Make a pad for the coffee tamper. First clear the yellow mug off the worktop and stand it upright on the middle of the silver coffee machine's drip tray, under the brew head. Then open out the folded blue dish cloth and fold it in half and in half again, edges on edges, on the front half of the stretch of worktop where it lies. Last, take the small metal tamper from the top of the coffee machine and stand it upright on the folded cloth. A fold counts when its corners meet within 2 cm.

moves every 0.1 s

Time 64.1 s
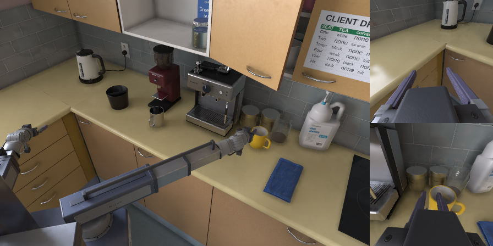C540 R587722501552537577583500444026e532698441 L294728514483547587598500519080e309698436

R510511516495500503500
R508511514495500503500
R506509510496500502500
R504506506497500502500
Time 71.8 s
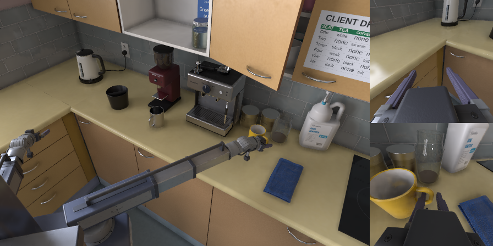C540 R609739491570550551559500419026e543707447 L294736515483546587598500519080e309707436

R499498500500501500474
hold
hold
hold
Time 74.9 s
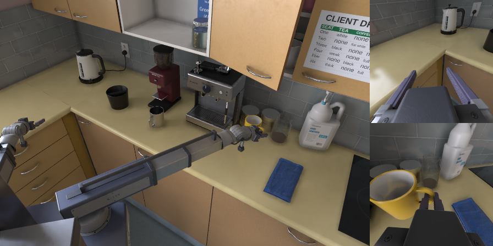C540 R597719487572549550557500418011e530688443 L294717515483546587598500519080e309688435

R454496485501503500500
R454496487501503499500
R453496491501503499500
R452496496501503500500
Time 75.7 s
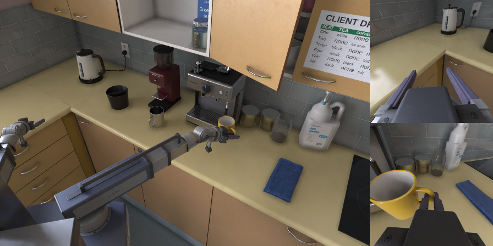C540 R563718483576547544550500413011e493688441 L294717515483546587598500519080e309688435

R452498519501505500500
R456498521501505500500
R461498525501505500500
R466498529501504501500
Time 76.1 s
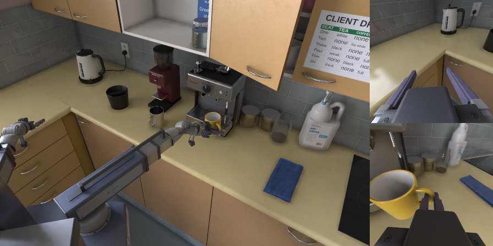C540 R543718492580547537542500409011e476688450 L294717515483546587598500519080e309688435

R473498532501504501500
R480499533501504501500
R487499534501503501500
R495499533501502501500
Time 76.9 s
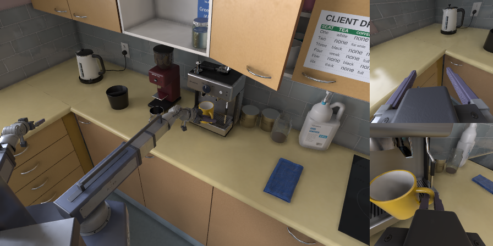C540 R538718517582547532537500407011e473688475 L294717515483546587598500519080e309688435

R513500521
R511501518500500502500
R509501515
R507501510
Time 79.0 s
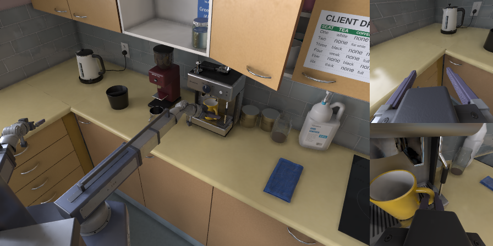C540 R544720526580550532537500407011e480689485 L294718515483546587598500519080e309689436

R499503499e499505501 L500504499e500505500
R499503500e500505502 L500504499e500505500
R499497499e500500500 L499499500e500500500
hold
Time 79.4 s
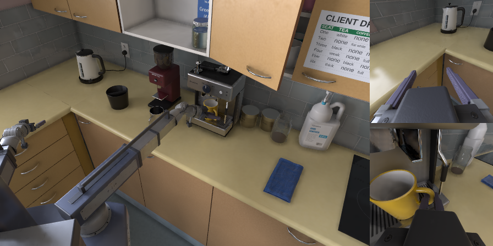C540 R544722526580550533536502407011e480690484 L294719515483546587598500519080e309690435

hold
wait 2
R499498500
R499500500 L499501499
R499502500 L499503499
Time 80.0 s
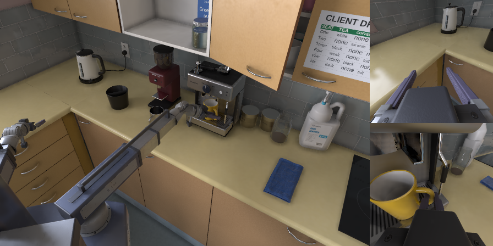C540 R544721526581550532537500407011e480690485 L294718515483546587598500519080e309690436

R499502499
hold
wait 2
R499498500501500500500
hold
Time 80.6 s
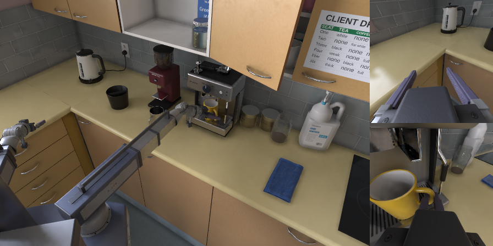C540 R544722526580550533536502407011e480690484 L293719515483546587598500519080e309690436

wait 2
R500499500499500500514
hold
R499499500500500500500
L500500500
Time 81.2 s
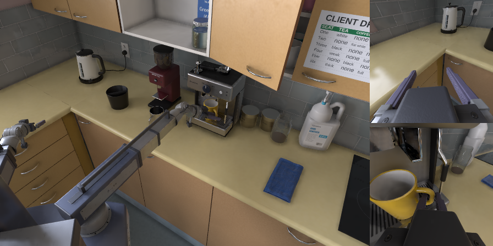C540 R544722526580550533536502407025e480690484 L293719515483546587598500519080e309690436

R499498499
hold
R499498499
R497498499498500499500
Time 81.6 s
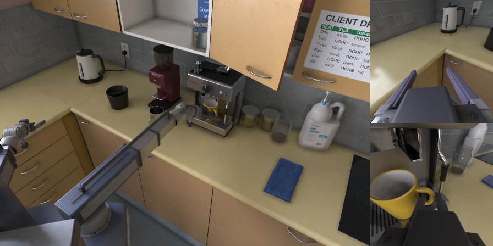C540 R544722526580550533537502407025e480690484 L294719515483546587598500519080e309690436

R492498497497499498500
R487496495498499498500
R481495493499499498500
R475495491500500498500
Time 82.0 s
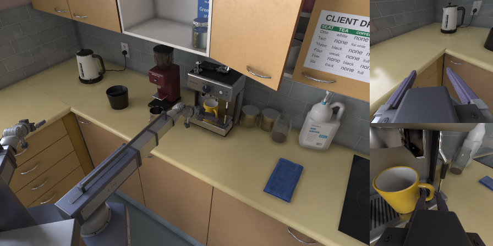C540 R540721524581548532537499407025e476690482 L294719515483546587598500519080e309690436

R471496487500499498500
R468497482
R471498475500497500500
R483501468500495501500
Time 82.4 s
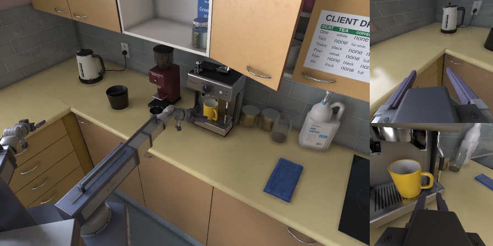C540 R528720518581547534539498408025e465690475 L294719515483546587598500519080e309690436

R499503460499492502500
R513504454498489502500
R521505450498488502500
R523505449499488503500
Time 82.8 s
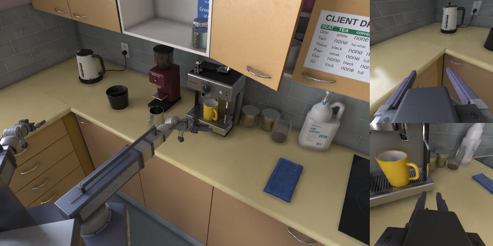C540 R531722501575550543551498414025e469690454 L294719515483546587598500519080e309690436

R524505449499488503509
R526505451498489502500
R530505453498490502500
R533505455497491502500
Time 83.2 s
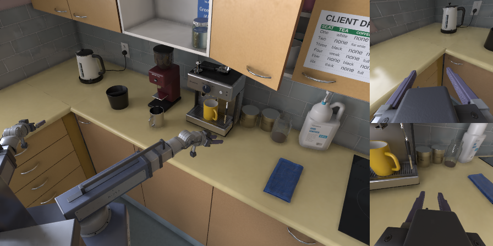C540 R542724481566554553563499422034e481690433 L293719515483546587598500519080e309690436

R535505457497492502500
R536505457497493502500
R537505457498494502500
R537505457497494502500
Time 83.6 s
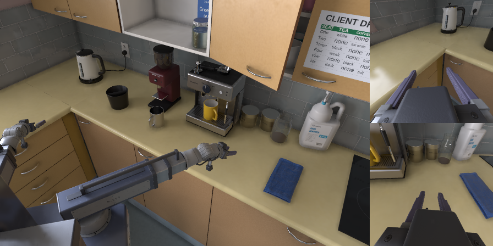C540 R556726464559557557570498429034e497690417 L294719515483546587598500519080e309690436

R538505457497494502500
R538505457497494502500
R537505458497494502500
R537505457497494502500
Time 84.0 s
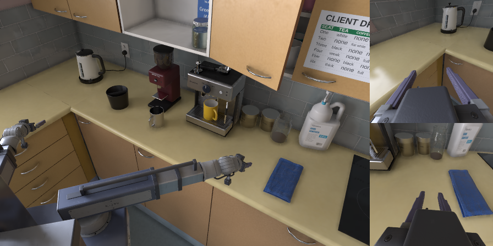C540 R571729447552561560576498435034e514690403 L294719515483546587598500519080e309690436

R537505457497493502500
R537505457498494502500
R534504459498494502500
R527503467498496502500
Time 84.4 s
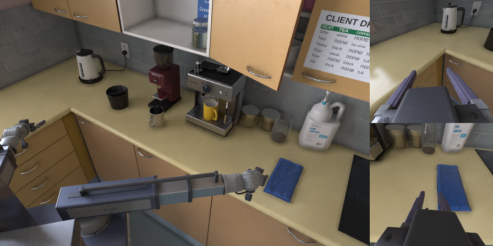C540 R586731431545564562582498442034e533691389 L294719515483546587598500519080e309691435

R518501478498497501500
R509500490
R502499497
hold
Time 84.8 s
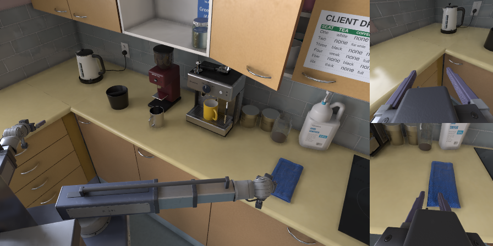C540 R591732425543565563583498445034e539691384 L294719515483546587598500519080e309691435

hold
hold
R499502500 L499504500
R499510500e501511500 L499511500e500511500
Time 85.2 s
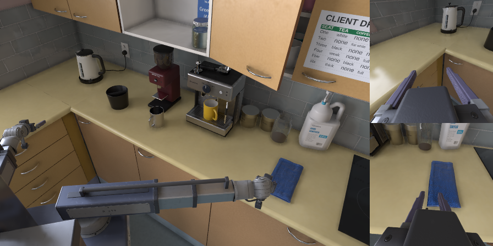C540 R591733425543565562583498445034e539691384 L294720514483546587598500519080e309691435

R499519500e501519500 L499520500e500519501
R500523501e501524500 L499525501e500524501
R499522501e501523500 L499523501e500523501
R499515501e501516500 L499516501e500516500
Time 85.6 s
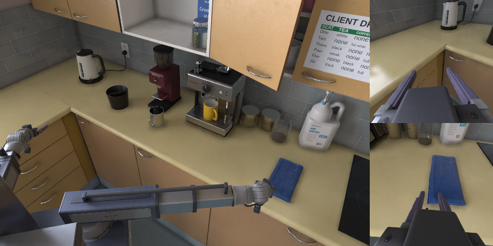C540 R591741425543565562583498445034e539699384 L294729515483546587598500519080e309699436

R499506500 L499507500
hold
hold
R500499500500500501500
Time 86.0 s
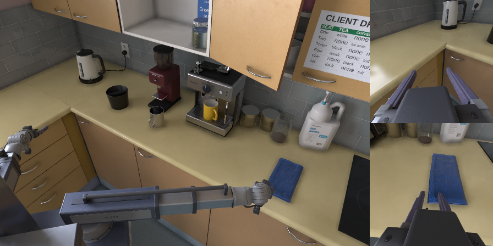C540 R591742425543566562583498445034e539701384 L294730515483546587598500519080e309701436

R501500502
R502502503499500502500
R502503504498500502500
R502503504498500502500
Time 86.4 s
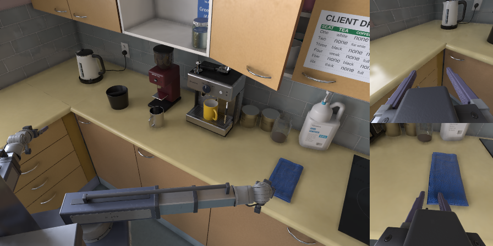C540 R592744426541567561583500445034e541701385 L294730515483546587598500519080e309701436

R502503504498500502500
R502503504498500502500
R502503503498500502500
R501504502497500502500
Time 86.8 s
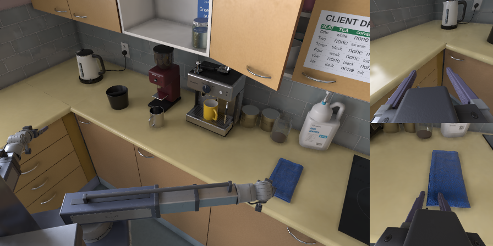C540 R593745427539570559583500445034e543701387 L294730515483546587598500519080e309701436

R500505501496500503500
R499506501496500503500
R499506501496500503500
R500505501496500502500
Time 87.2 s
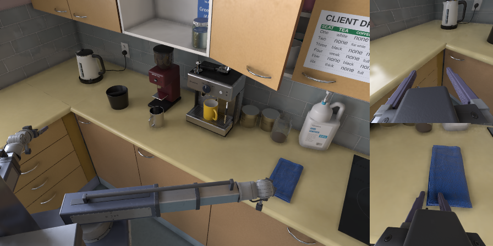C540 R594747427537574556583501444034e545701389 L294730515483546587598500519080e309701436

R499498500501500499500
hold
hold
hold
hold
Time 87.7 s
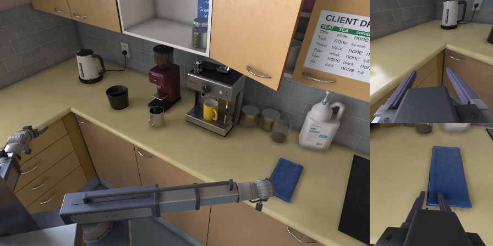C540 R593747427538573557583500444034e545701389 L294730515483546587598500519080e309701436

hold
R501498500501500500466
R503497500
R505497499
R506498497
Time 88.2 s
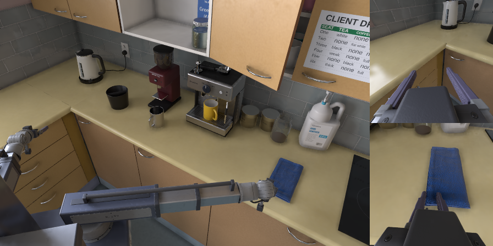C540 R595747427538573557583501444025e546701389 L294730515483546587598500519080e309701436

R506498496
R505498496
hold
hold
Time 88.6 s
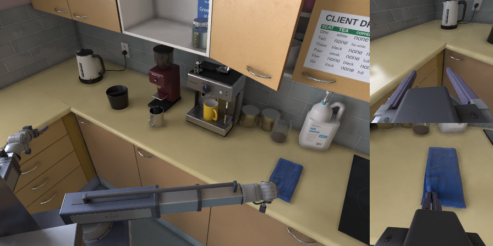C540 R597747426538573558583501444004e548701387 L294730515483546587598500519080e309701436

hold
R500492499503500497500
R502485498507500494500
R507475494511500491500
R513468490515501490500
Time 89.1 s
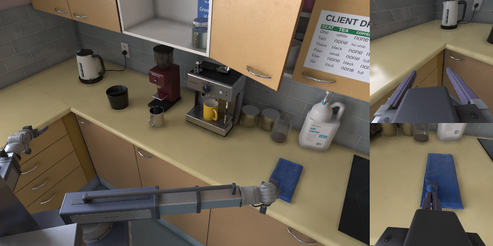C540 R598742425542565563583500444003e546701384 L294730515483546587598500519080e309701436

R520466483515500490500
R527468479514500490500
R532474477511500492500
R534481476508500495500
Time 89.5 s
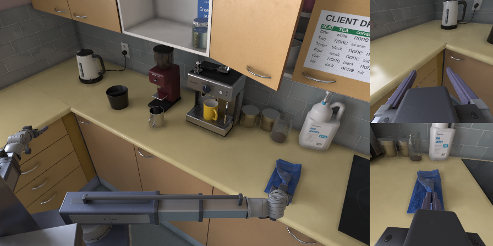C540 R608731417549547573583500444003e552701372 L294730515483546587598500519080e309701436

R534489476504500497500
R534495476
R534502476499501501500
R534507476496501503500
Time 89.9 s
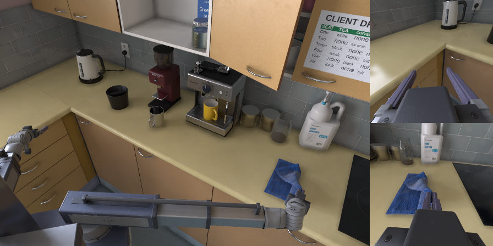C540 R622729408550544575583500444003e565701363 L294730515483546587598500519080e309701436

R533514478493502505500
R529520480490501506500
R523526485487500508500
R517529489486499509500
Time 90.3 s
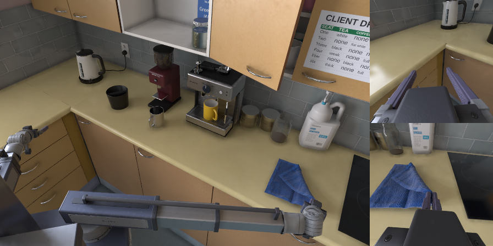C540 R634736400547556568582500443003e579701359 L294730515483546587598500519080e309701436

R511525494487499509500
R506519496490500507526
R501510499494500504500
hold
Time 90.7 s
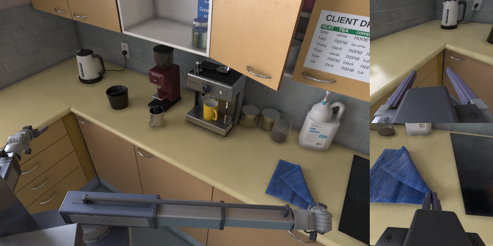C540 R637745398541569560583500444003e586701362 L294730515483546587598500519080e309701436

hold
hold
hold
R499498500
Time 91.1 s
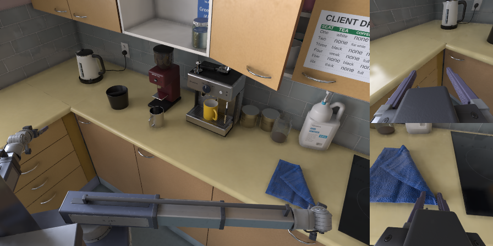C540 R637745398540570559583500444029e587701362 L294730515483546587598500519080e309701436

hold
hold
R498494498502502498500
R496489497505505496505
R490484502507506495500
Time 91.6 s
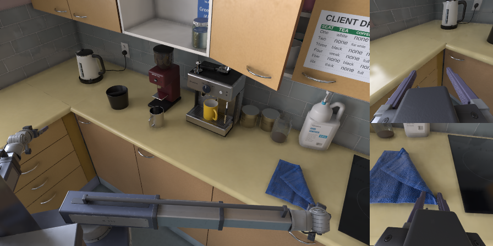C540 R637743397545566560581500441029e584701361 L294730515483546587598500519080e309701436

R485483511507505495500
R480486526505500496500
R476491539503496497500
R472495550502492499500
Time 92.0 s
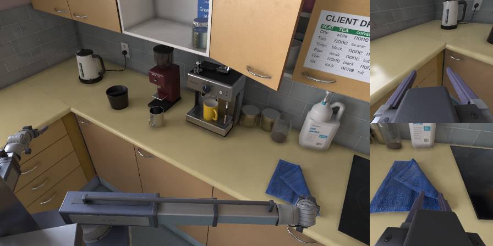C540 R629739408547560565581499442034e575701366 L294730514483546587598500519080e309701436

R470497554501491499500
R470497555501490500500
R471497552500490500500
R475498544500492500500
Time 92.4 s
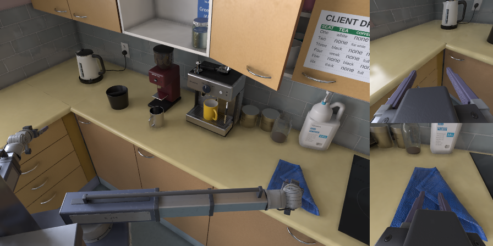C540 R619738426539559570587500451034e569701381 L294730515483546587598500519080e309701436

R481498533500494500500
R490498518
R496498507500498500500
hold
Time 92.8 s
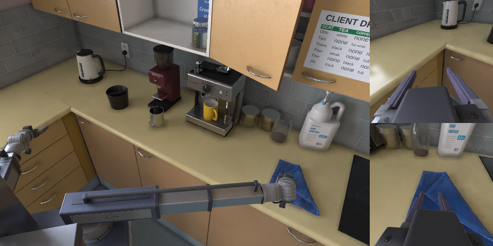C540 R614738435535559572590500456034e566701388 L294730515483546587598500519080e309701436

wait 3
R499498500
hold
hold
R500505511497494501503
R500512522493489503500
